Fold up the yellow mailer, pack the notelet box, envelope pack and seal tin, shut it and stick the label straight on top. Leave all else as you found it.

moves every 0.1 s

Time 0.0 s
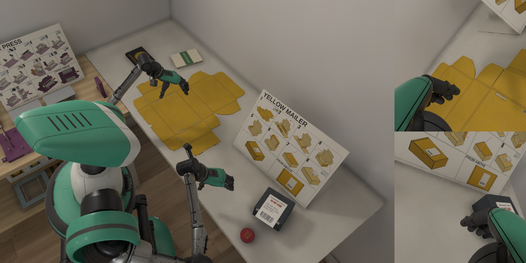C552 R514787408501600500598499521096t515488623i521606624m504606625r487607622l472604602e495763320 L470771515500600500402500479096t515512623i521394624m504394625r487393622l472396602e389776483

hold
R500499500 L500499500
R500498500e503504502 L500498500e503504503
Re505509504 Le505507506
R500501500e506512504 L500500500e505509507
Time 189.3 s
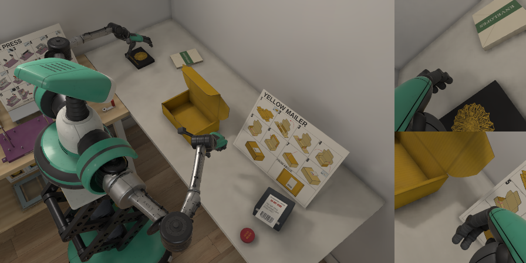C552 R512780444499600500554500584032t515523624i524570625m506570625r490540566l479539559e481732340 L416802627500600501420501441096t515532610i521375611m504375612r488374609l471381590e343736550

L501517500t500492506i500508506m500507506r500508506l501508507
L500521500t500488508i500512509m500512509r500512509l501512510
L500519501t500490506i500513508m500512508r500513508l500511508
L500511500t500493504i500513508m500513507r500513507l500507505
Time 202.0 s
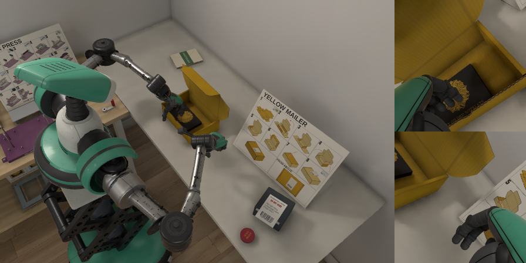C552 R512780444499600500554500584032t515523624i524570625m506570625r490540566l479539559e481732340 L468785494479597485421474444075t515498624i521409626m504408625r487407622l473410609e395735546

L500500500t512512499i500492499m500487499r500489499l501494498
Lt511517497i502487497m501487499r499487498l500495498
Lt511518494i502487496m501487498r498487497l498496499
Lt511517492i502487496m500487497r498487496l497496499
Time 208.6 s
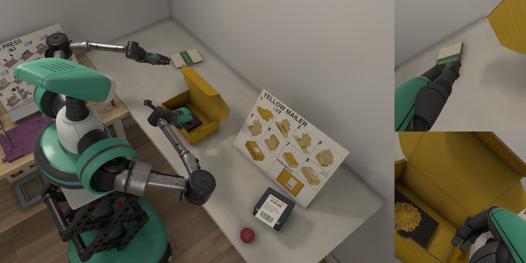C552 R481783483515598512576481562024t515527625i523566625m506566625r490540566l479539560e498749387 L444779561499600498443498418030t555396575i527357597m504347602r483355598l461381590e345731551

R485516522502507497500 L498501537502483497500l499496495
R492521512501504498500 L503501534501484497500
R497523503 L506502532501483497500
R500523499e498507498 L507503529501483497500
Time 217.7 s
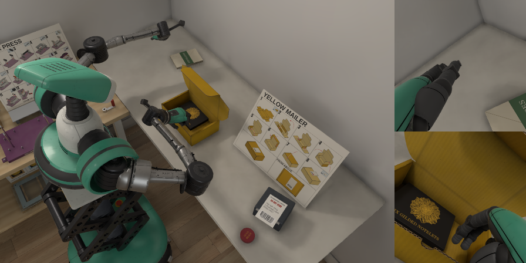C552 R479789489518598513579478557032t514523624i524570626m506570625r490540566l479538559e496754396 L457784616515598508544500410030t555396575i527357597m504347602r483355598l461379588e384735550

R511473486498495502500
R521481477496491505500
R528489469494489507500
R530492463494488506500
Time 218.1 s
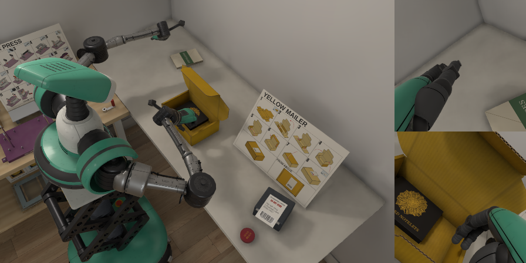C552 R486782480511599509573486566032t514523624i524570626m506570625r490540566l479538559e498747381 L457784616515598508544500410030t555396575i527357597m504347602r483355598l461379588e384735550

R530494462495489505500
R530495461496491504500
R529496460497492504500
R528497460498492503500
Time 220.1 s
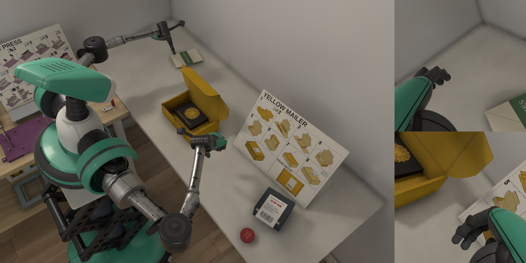C552 R511779443500600500554500584032t514523624i524570626m506570625r490540566l479538559e480732339 L457784616515598508544500410096t520532612i521370607m505368608r488368604l469376584e384735550

Lt493506494
Lt496503496
B505500498
B513499496
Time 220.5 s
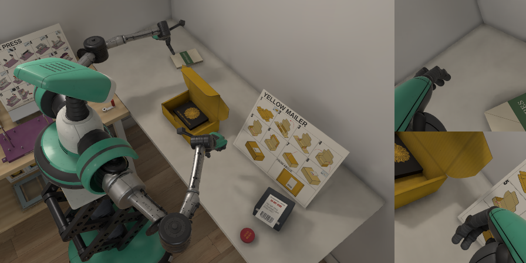C552 R512779443501600500554499584032t514523624i524570626m506570625r490540566l479538559e481732340 L459783616516598508543500410096t515536606i521370606m505369608r488369604l469375583e385735550

B522498493
B528497491
B531496490
B529497491
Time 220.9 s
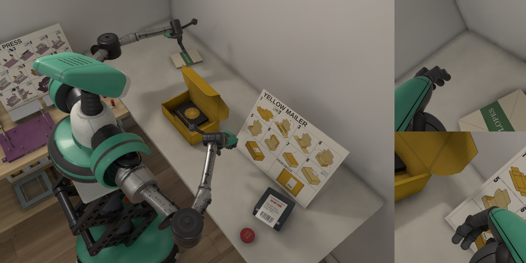C552 R524780446500600500556500583032t514523624i524570626m506570625r490540566l479538559e488732343 L475785621515599507541500409096t515536606i521370606m505369608r488369604l469375583e398735556

B525498492
B519498493
B511498496
hold
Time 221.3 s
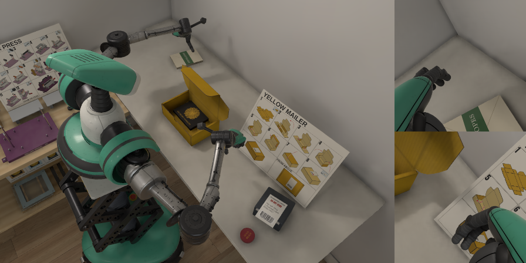C552 R530780447500600500558500582032t514523624i524570626m506570625r490540566l479538559e494732345 L484784622515599507539500408096t515536606i521370606m505369608r488369604l469375583e408735559

hold
hold
hold
hold
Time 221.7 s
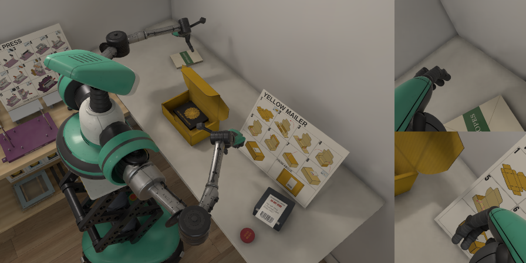C552 R530779447500600500558500582032t514523624i524570626m506570625r490540566l479538559e494732345 L484784622516598507539500408096t515536606i521370606m505369608r488369604l469375583e408735559

hold
hold
L499501500
L499514501
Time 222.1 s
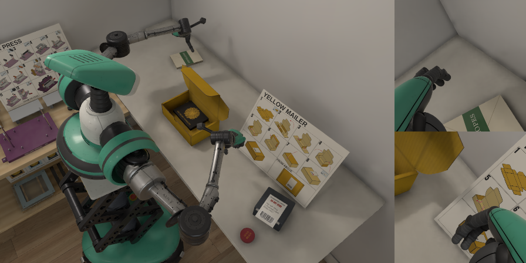C552 R530779447500600500558500582032t514523624i524570626m506570625r490540566l479538559e494732345 L484784622516598507539500408096t515536606i521370606m505369608r488369604l469375583e408735559

L499527503499501500500
L499533504
L498533504500501499500
L497533504500501499500
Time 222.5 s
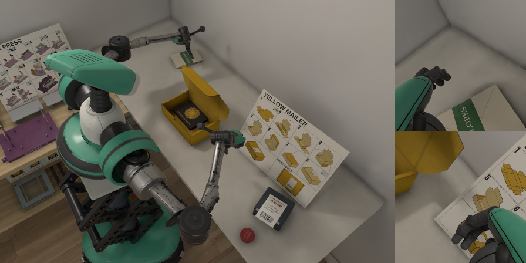C552 R530780447500600500558500582032t514523624i524570626m506570625r490540566l479538559e494732345 L483799624516598506538499407096t515536606i521370606m505369608r488369604l469375583e409741558

L497531504
L499519502
L500506500
hold
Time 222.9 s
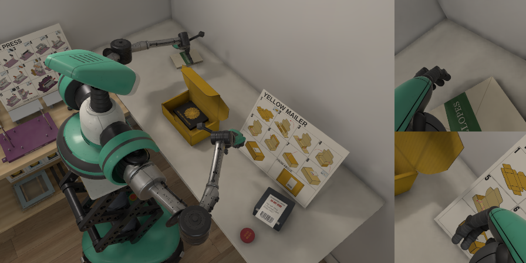C552 R530779447500600500558500582032t514523624i524570626m506570625r490540566l479538559e494732345 L483806624517598506538499407096t515536606i521370606m505369608r488369604l469375583e410744557

hold
L499504500t500497503i500503503m499504503r500503503l501502503
L500510500t500492508i500508508m499509508r500509507l502506507
L500512499t500488509i500511510m500513510r500512510l502509510
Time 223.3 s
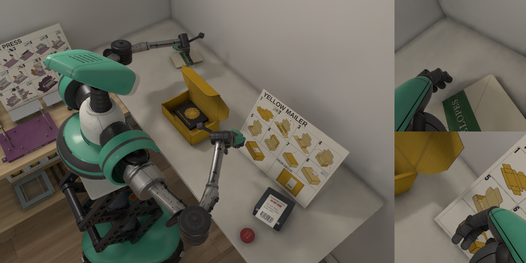C552 R530779447500600500558500582032t514523624i524570626m506570625r490540566l479538559e494732345 L483809624517598506538499407096t515531612i521375612m504375614r488375609l471379589e410745557

L500511499t500490507i500513509m500513509r500512509l502510510
Lt500492504i500514509m500513508r500512508l501510509
Lt500496503i500513508m500512507r500512507l500511509
Lt500497502i500506503m500506503r500505503l500504503
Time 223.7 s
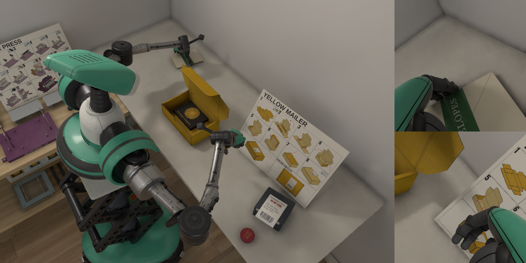C552 R530779447500600500558500582032t514523624i524570626m506570625r490540566l479538559e494732345 L483810625517598506538500407096t515521618i521391623m504388624r488390620l472393601e411746557

L500502499499500500500t500497502i500500499m500507502r500504503l500504503
Li500501501m500504501r500504501l500504502
Lt500499499i499506502m500505501r500508501l500506504
Li499507502
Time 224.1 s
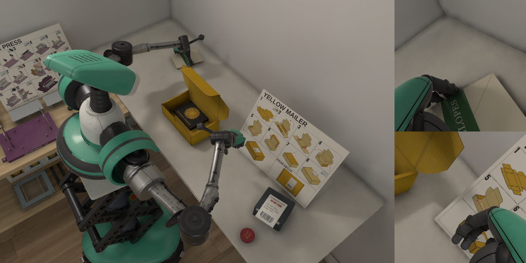C552 R530779447500600500558500582032t514523624i524570626m506570625r490540566l479538559e494732345 L483810625516598506538500407096t516521618i521394624m504389624r488395621l472398604e411746556

Lt500494502i500510503m500509502r500502501l500505503
Lt499491503m499509502r500501501
Lt499490503m499509502
Lt499491503i500510503
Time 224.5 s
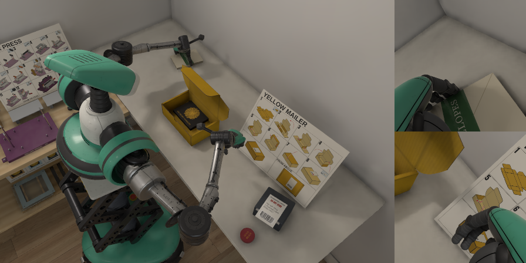C552 R530779447500600500558500582032t514523624i524570626m506570625r490540566l479538559e494732345 L482810625516598507538500407096t516519619i521394624m504391624r488394621l472402606e411746556

Lt499491503i500512503m499508502
hold
L501503499499500500500t498490503i500513504m500508502r500504501
L501504499500500500500t498491502
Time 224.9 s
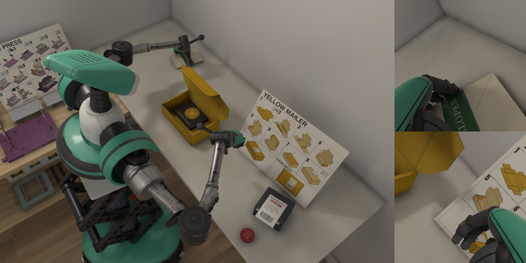C552 R530779447500600500558500582032t514523624i524570626m506570625r490540566l479538559e494732345 L483810625516599507538501407096t515518620i522393624m504393625r487394621l472402606e411746556

L501504498501500500500t498493501i500512503m500506501
L500504498502499501500t498494501i500511503
L500505499502499501500t498495501m500504501r501503501
L501505499502500501500t498495501i499509502
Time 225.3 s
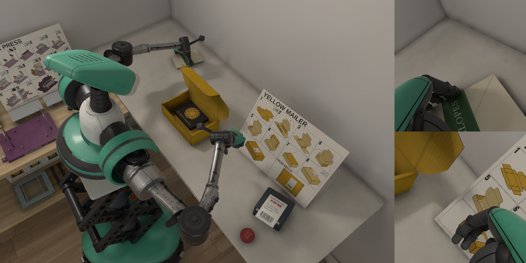C552 R530779447500600500558500582032t514523624i524570626m506570625r490540566l479538559e494732345 L483810625515598510539503408096t515520619i522395624m504395625r488395622l472402606e411747556

Li499508502m500501500
Lr500501500
L500504499i500507502
hold
Lt500495502i500505502
Lt499499501i500501501m500501500
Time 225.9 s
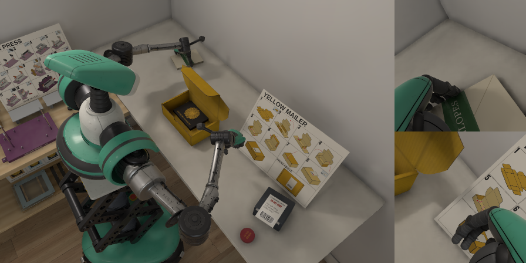C552 R530779447500600500558500582032t514523624i524570626m506570625r490540566l479538559e494732345 L483811624515598511539504408096t515521618i522395624m504395625r488395622l472402606e411747556

L500503500t500501500i500499500m500499500r500499500
L499503501t499501499i500499500m500499500r500499500l500499499
L499502502t500501499i500499500m500498500r500498500l500498499
Lt500502498i500498499m500497499r500497499l500497498
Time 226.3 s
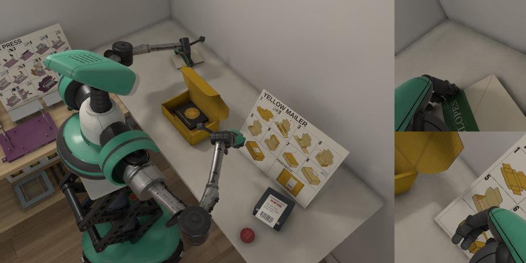C552 R530779447500600500558500582032t514523624i524570626m506570625r490540566l479538559e494732345 L483811625515598511538505408096t515523617i522393624m504393625r488393621l472403606e411747556

L499501502t500504497i500493496m500492496r500493496l500493497
Lt500507495i499488493m500490494r500493495l500488493
Lt498506495i499488492m500490494r500492495l500485490
Lt500502499i500491495m500495497r500494496
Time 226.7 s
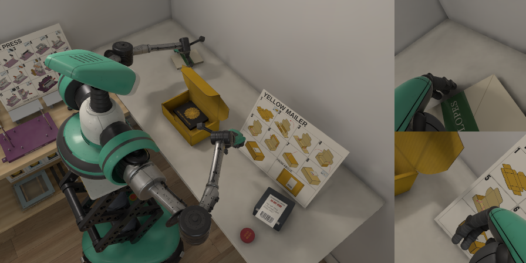C552 R530779447500600500558500582032t514523624i524570626m506570625r490540566l479538559e494732345 L483811625515598511538504408096t514531611i521383619m504382618r488384616l472388597e411747556

Lt500498501i501495496
L500500500499500500500t501496503i500500499l500497498
L500500498498500499500t500495503i500502500
L502499495497501499500
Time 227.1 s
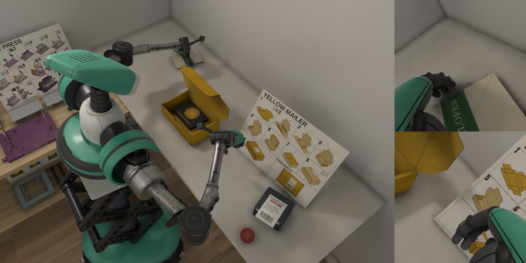C552 R530779447500600500558500582032t514523624i524570626m506570625r490540566l479538559e494732345 L483811625515598509539503408096t515526615i521382617m504381618r488382614l472386595e411747556

L502499494496501499500e498496502
L502499494496500498500e499496502
hold
hold
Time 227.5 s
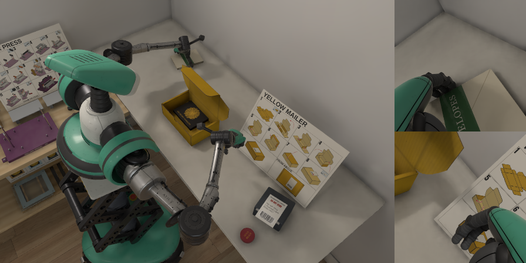C552 R530779447500600500558500582032t514523624i524570626m506570625r490540566l479538559e494732345 L483811623517598505538498408096t515525616i521382617m504381618r488381614l472386595e410746557

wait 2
Lt497497502
Lt497492504
Lt497492504
Lt495493503
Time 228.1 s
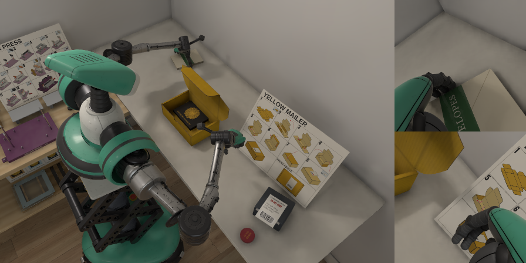C552 R530779447500600500558500582032t514523624i524570626m506570625r490540566l479538559e494732345 L483811623517598505538498408096t511517620i521382617m504381618r488381614l472386595e410746557

Lt496489504
Lt495490503
Lt494490502
L500500500t494491501
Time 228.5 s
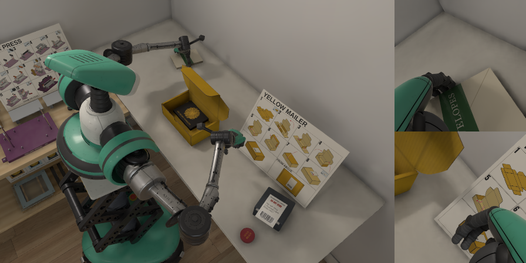C552 R530779447500600500558500582032t514523624i524570626m506570625r490540566l479538559e494732345 L483811622517598504538498408096t504509622i521382616m504381618r488381614l472386595e410746557

Lt495491501
Lt496492501
Lt497494501
Lr500502501
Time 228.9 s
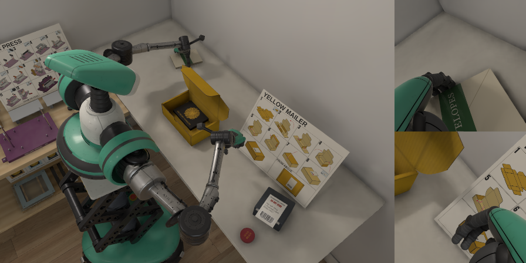C552 R530779447500600500558500582032t514523624i524570626m506570625r490540566l479538559e494732345 L483811622517598504538497408096t501508622i521381616m504380618r488380613l472386595e411746557

Lt499495501
L500497500
L500494500
L500490500
L500486500
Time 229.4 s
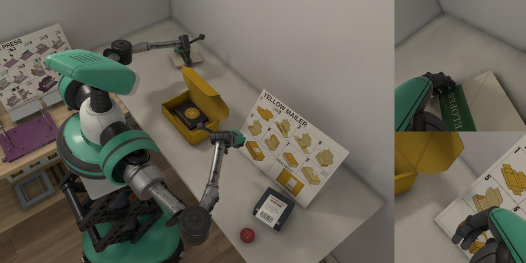C552 R530779447500600500558500582032t514523624i524570626m506570625r490540566l479538559e494732345 L484809622517598504538498408096t501507622i521381616m504380618r488379613l472386595e410745557

L499483500
L499482500
L500488500
L500495499
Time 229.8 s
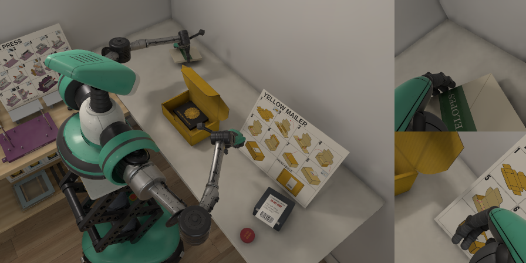C552 R530779447500600500558500582032t514523624i524570626m506570625r490540566l479538559e494732345 L483802623517598505538498408096t500507622i521382617m504380618r488379613l472386595e409743558

hold
hold
L500509500499501501500
L500517501498501501500
